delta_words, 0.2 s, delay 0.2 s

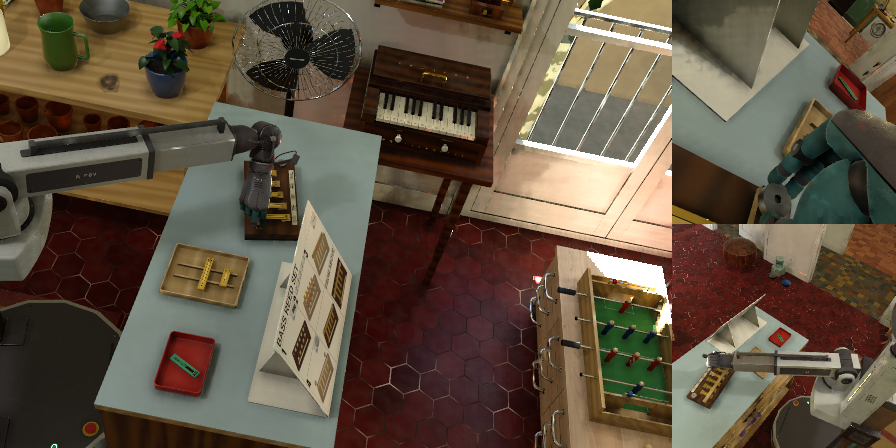R 8 1515 1294, 0 100 0, -8 0 -100, 20, tips 14 30 122, 24 65 123, 5 64 123, -8 28 64, -17 31 56. Base. Camera 1584, 11 75 65, 99 -14 0

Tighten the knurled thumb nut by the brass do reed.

R right 1 ccw 1 close 1t500499500i500501500m499500500r499500500l500500501 B500500500
